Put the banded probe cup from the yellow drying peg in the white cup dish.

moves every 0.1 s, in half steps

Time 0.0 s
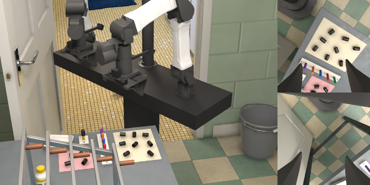C529 R445708679501600500574500432075 L493708619500600499572500431075

L500500500500500500493
L484506497498500502500
L461516490495500503490
L427528486490498508500
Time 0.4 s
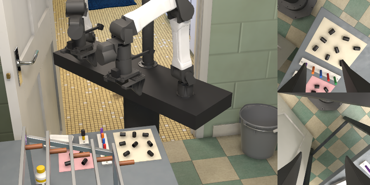C529 R445708679501600500574500432075 L492709619500600499572499431061

L388540478486498511493
L356548474480496518500
L339552470475496522493
L331554467475494524500
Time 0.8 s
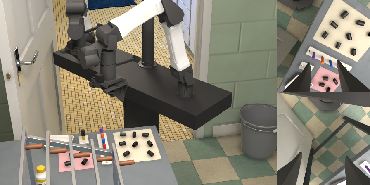C529 R445708679501600500574500432075 L475716618495600494571499429047

L330554464475492526493
L336558466477492524500
L349568470480492520500
L382576479
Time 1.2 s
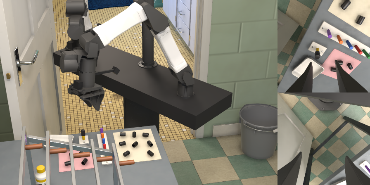C529 R445708679501600500574500432075 L453725615486598485571500430040

L421582487488494508500
L459570490493494503500
hold
hold
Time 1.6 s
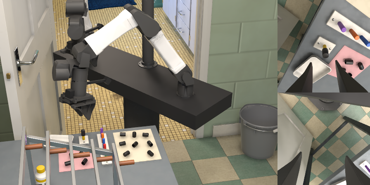C529 R445708679501600500574500432075 L447733615484597483572500431040

L495518495
hold
L503526494498498498500
L506538489501500496500
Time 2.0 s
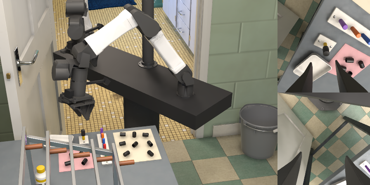C529 R445708679501600500574500432075 L446733614482597482573501431040

L507556485
L503574482502500498500
L502584480
L500586482502498502500
